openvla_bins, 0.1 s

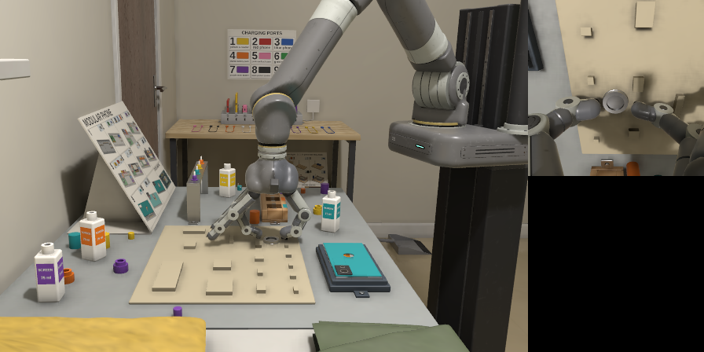R 15 132 1155, -1 97 23, -100 -1 1, 37, tips 0 -31 158, 30 125 157, 0 29 160, -30 123 158. Camera 407, 2 -97 -23

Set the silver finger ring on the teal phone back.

128 129 128 128 128 128 61 128 128 128 128 128 128 128 128 128 128 128 128
